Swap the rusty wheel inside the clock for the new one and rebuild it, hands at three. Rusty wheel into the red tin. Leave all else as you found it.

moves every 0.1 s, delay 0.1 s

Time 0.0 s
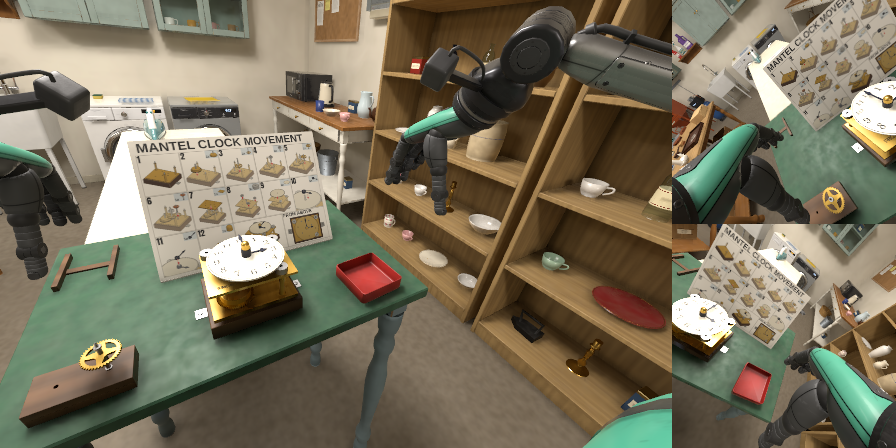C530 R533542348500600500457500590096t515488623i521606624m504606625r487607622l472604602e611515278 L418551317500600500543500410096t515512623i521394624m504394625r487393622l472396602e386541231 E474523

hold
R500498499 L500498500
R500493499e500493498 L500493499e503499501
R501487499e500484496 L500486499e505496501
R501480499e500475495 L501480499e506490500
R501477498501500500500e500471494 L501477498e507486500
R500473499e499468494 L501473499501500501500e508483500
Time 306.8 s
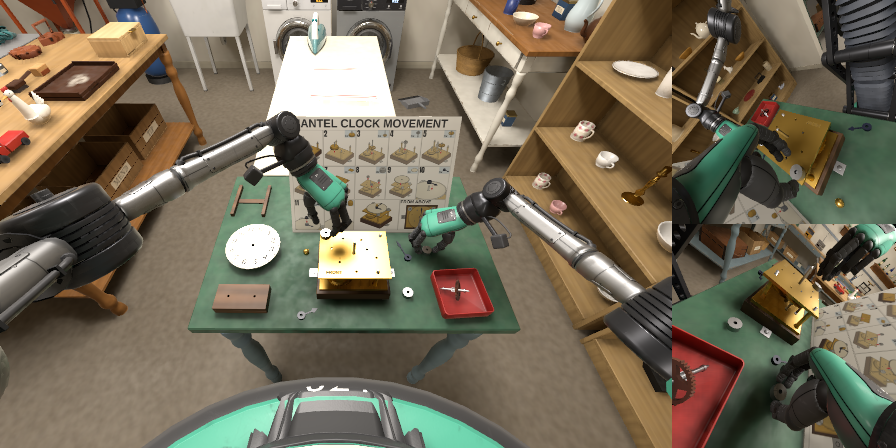C551 R559652347500600501400500509023t515527624i524566625m506565625r490540566l478539559e593576271 L494620343500600500416500554034t515478625i523429626m506429625r490460566l478461559e426562294 E500552

Rt500503500i500496500m500495500
Rt500499500i500495500m501500500
Rt500503499i500499499m500499499r500500499
Rt501510498i499498499m500497498r500500497l501501498
Rt501514497i499497499m499495498
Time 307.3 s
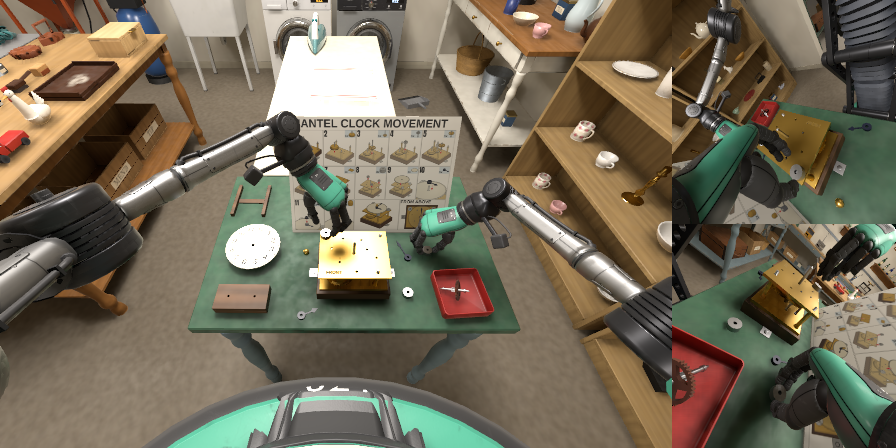C551 R559652347500600501400500509020t515527624i524563625m507562625r490540566l478539559e594576271 L494620343500600500416500554034t515478625i523429626m506429625r490460566l478461559e426562294 E500552

Rt501510498m500496499r500500497l501501497
Ri499494499m500495499r500500497
Ri499494498m500494498r500500497l500500498
Rt500509498r500500497l500500498
Rr500500497l500500498
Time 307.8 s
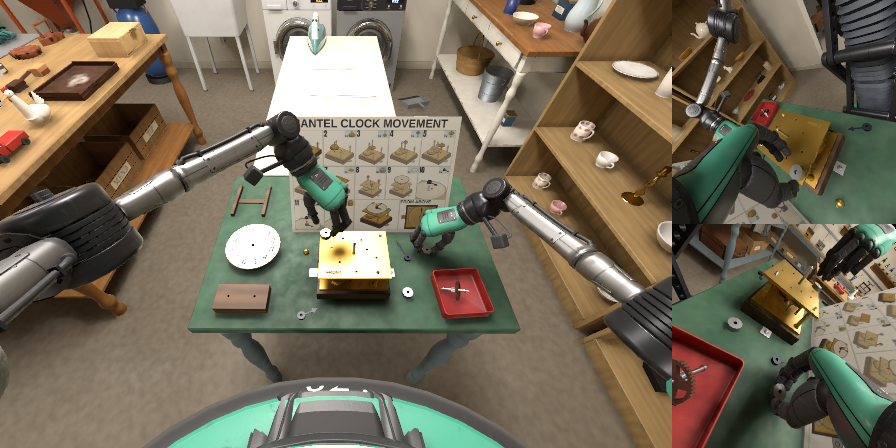C551 R559652347500600501400500509018t516529624i524563625m506561625r490540561l479540555e594576271 L494620343500600500416500554034t515478625i523429626m506429625r490460566l478461559e426562294 E500552

hold
R499496500t500510497r500501497l500501498 L495498499500493500500
R498489500 L487497497500481500500
R492480499500496500500 L478495495500469500500
R481472497500491500500i500496499r500501498l500501498e505491504 L474494492500463500500
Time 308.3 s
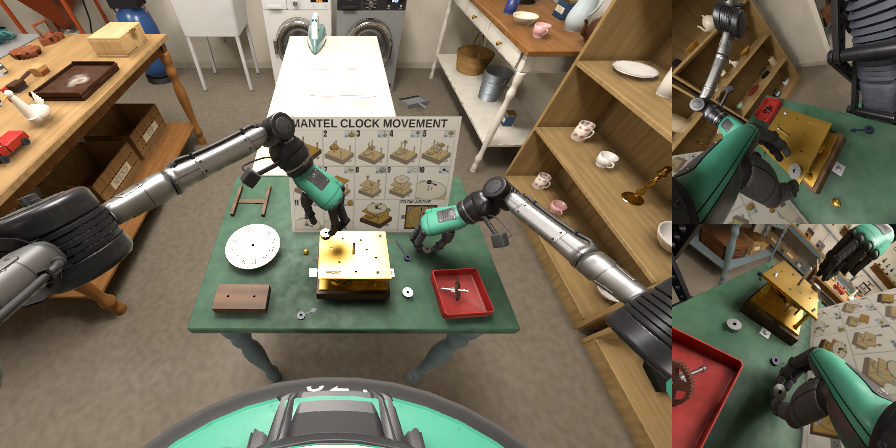C551 R558649347500600500400500509018t516529624i523563625m506561625r490541558l478541552e594575270 L491619343500600500408500539034t515478625i523429626m506429625r490460566l478461559e415563289 E500552

R470464495500486500500 L472493492500460500500
R464457495500483500500 L472493492500460499500
R460456495500481500500t500511497i499495499r499502499 L473493492500460499500
R457457495500480500500t500513496i499494498m500494497 L474494492500460500500
R456464495500479500500 L474493493500459500500
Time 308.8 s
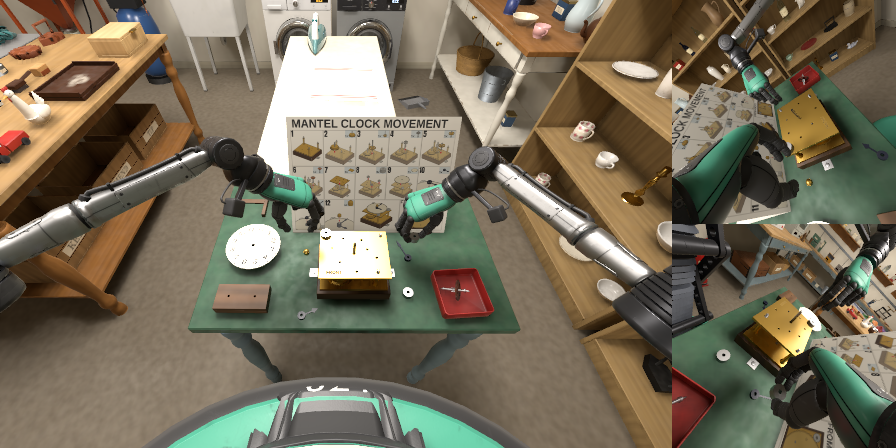C551 R542630345500600501402500482018t516529624i524563625m506561625r490543556l478542551e593571277 L477616339500600500404500471034t515478625i523429626m506429625r490460566l478461559e393561273 E500552

R456475495499478500500 L473493493500459500500
R464490496499482500500 L473493493500459499500
R478504497499489500500 L473494492500460499500
R491509499500496500500 L477494494500464500500
R498506500 L483495495500471501500e493496491
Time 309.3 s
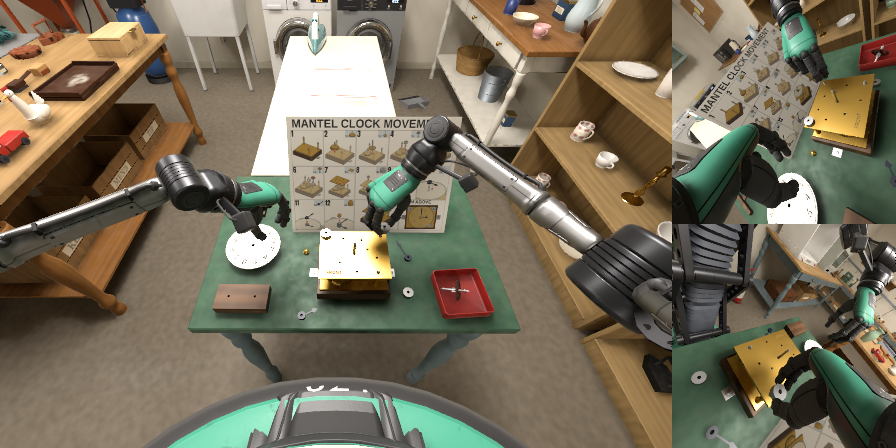C551 R525624343500600500411500454017t515530624i524563625m507561625r490543556l478542551e583570285 L463613335501600500451500413034t515478625i523429626m506429625r490460566l478461559e384558261 E500552

L489497498500481501500
L495499499
L498500500500498500500
R499500500
hold
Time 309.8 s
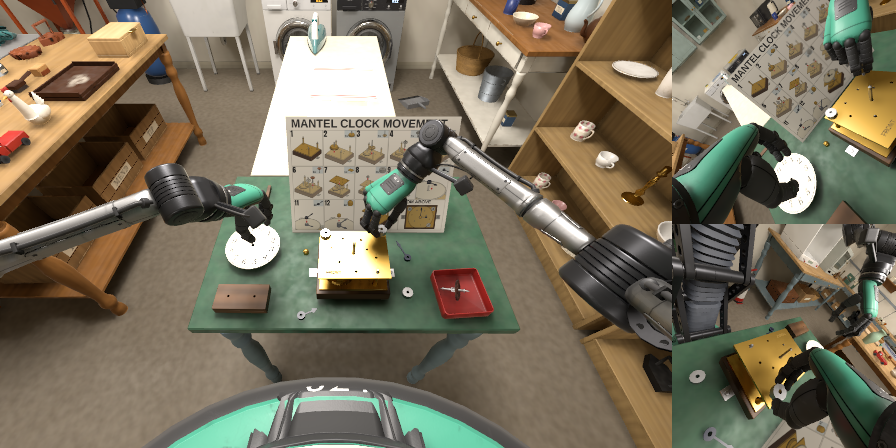C551 R525624344500600501411500455017t515530624i524563625m507561625r490543556l478542551e582570284 L459612335500600500466501406034t515478625i523429626m506429625r490460566l478461559e382557260 E500552

hold
hold
R500502500
R500506500
R500508500
R500508500
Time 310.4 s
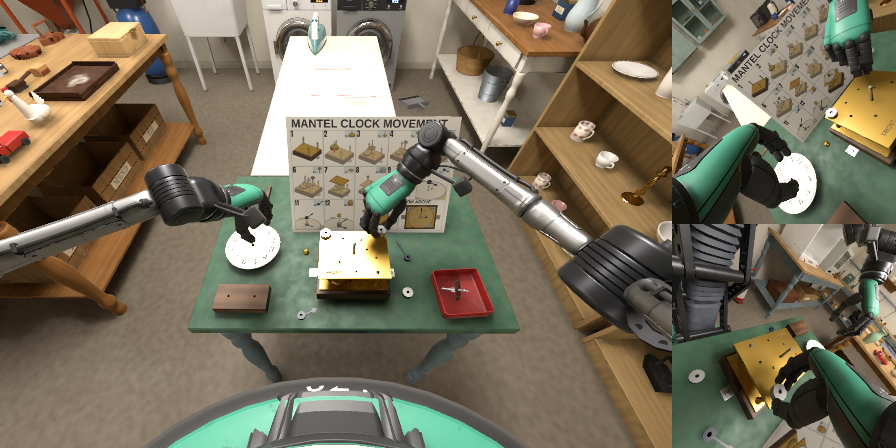C551 R525626344500600501411500455017t515530624i524563625m507561625r490543556l478542551e582570284 L459612335500600500466500406034t515478625i523429626m506429625r490460566l478461559e382557260 E500552

R500505500
hold
hold
hold
R500500499
R501501499500503500500
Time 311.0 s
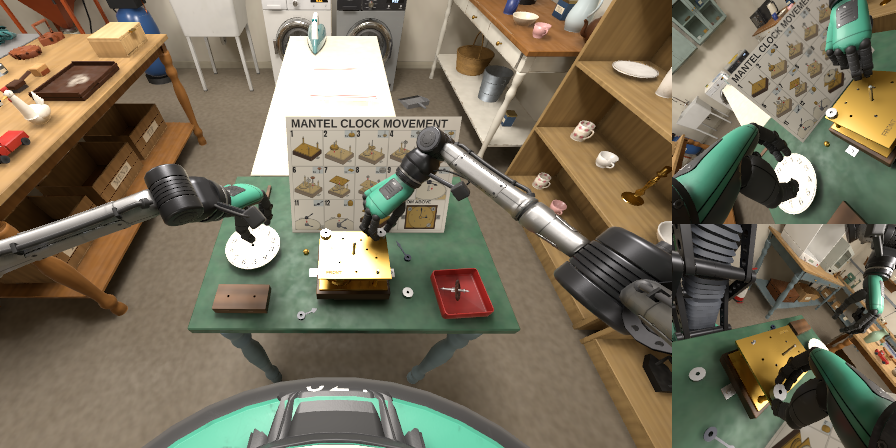C551 R525628344500600501411500455017t515529624i524562625m507561625r490543556l478542551e581571284 L459612335500600500466500406034t515478625i523429626m506429625r490460566l478461559e382557260 E500552

R501501499500521500500
R501501499500542500500t502514497m499494498e532510472
R501501499500554500500
R501501499500556501500
R501501499500556501500
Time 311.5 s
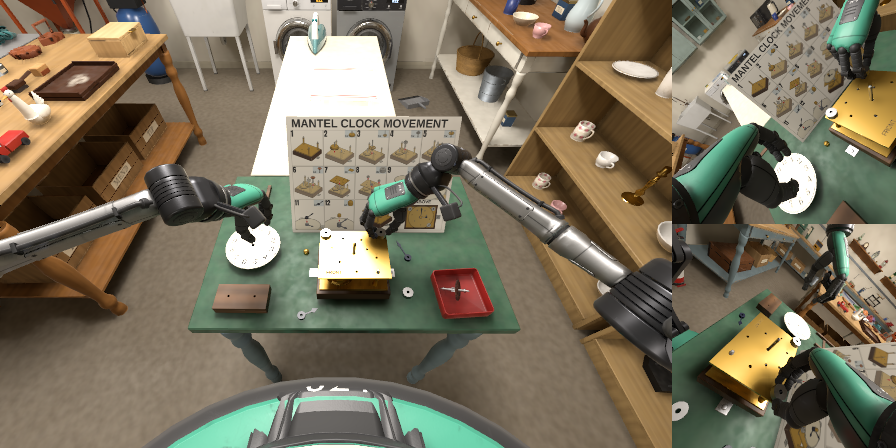C551 R525628344500600501404500529017t514530624i524562625m506562625r490543556l478542551e594574272 L459612335500600500466500406034t515478625i523429626m506429625r490460566l478461559e382557260 E500552

R500501499500555501500
R500501499500554501500
R500501499500554501500
R499501499500555501500
R499502499500556500500
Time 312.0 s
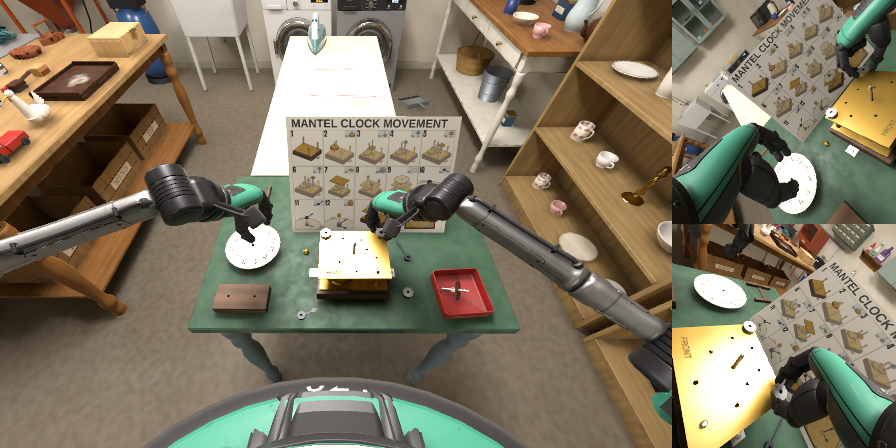C551 R525628343499600500458500591017t514530624i524563625m506562625r490543556l478542551e596581261 L459612335500600500466500406034t515478625i523429626m506429625r490460566l478461559e382557260 E500552

R500501500500557500500
R500501500500557500500
R500501500500557500500
R500502500499558499500
R500502500499558499500
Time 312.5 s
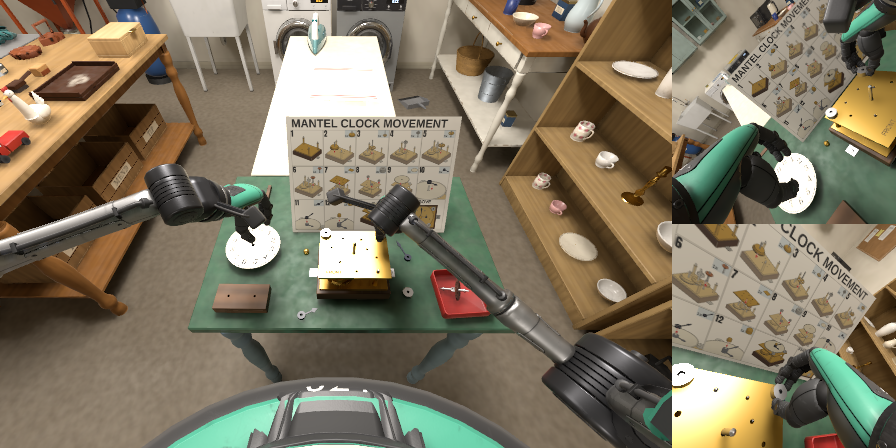C551 R525628344498600501560501580017t515530624i524563625m506561625r490543556l478542551e572593261 L459612335500600500466500406034t515478625i523429626m506429625r490460566l478461559e382557260 E500552

R500501500499556499500t502511497i498494499m500494498e443500518
R500501500499540499500t501505499i499498500m500498500
Rt500499500i500501500m500501500
R500502500500488499500t500499500m500501500
R500501500500463499500t500499500i501502500m500502500
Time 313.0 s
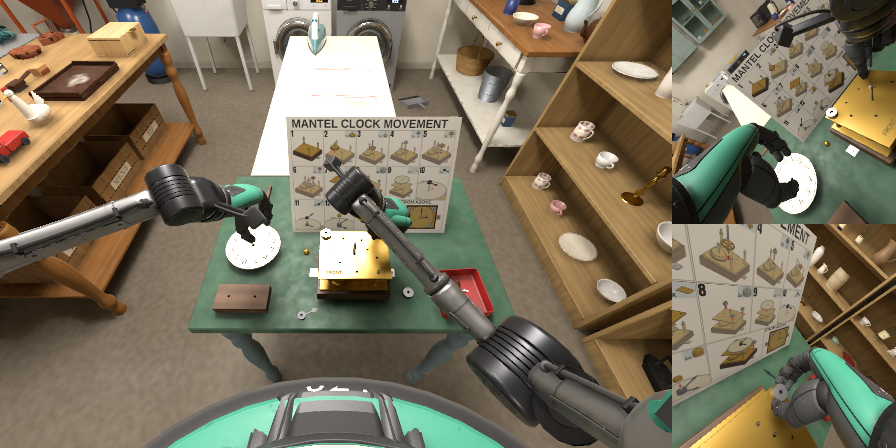C551 R525628343499600500586500552020t515528625i524564625m506563625r490543556l478542551e558594265 L459612335500600500466500406034t515478625i523429626m506429625r490460566l478461559e383557260 E500552

R501501500501448499500t500498500i500503500m500502500e553499485
R501500500501444500500t500496500i500505500m500505500
R501499500500443500500t500496500m500506500r500499502l500499501
R500499500500443500500m500504500r500498506l501498505
R500499500501443500500t500499500r500498504l500499504e550475499
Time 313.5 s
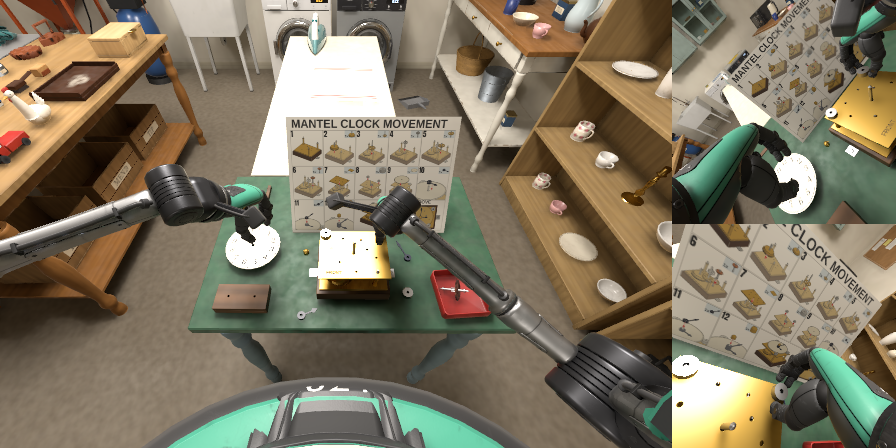C551 R525628343501600500508500600030t515524625i524569625m506569625r490542558l478540552e584590259 L459612335500600500466500406034t515478625i523429626m506429625r490460566l478461559e382557260 E500552

R500499500501443501500r500498507l501499506
R500499500500444501500
R501499501500445501500r500499505l501499504
R501499501500446501500r500500502l500500502
R501499502500446501500
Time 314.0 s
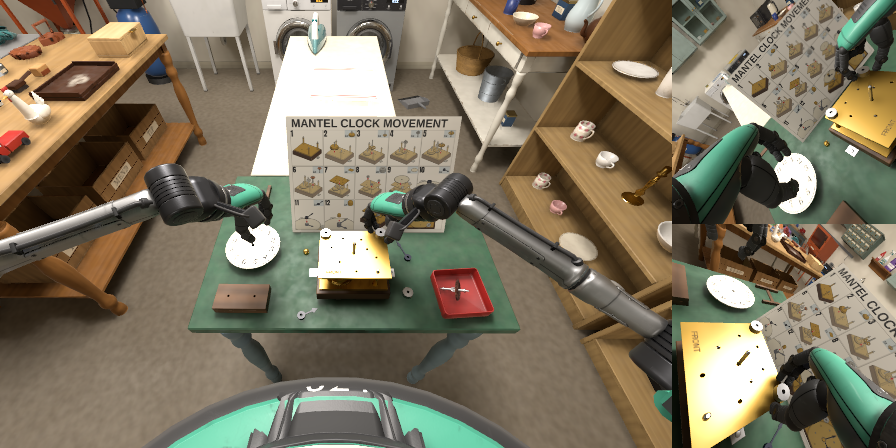C551 R525628343501600500422501563030t515524625i524569625m506569625r490540565l479539559e599576265 L459612335500600500466500406034t515478625i523429626m506429625r490460566l478461559e382557260 E500552

R500499502500445501500r500500501
R500499501500444501500t500501500i499500500
R499499500500444501500t500506500i499496500m500495500
R499499500500443500500
R499498500500456500500t500505500i500496500m500495500
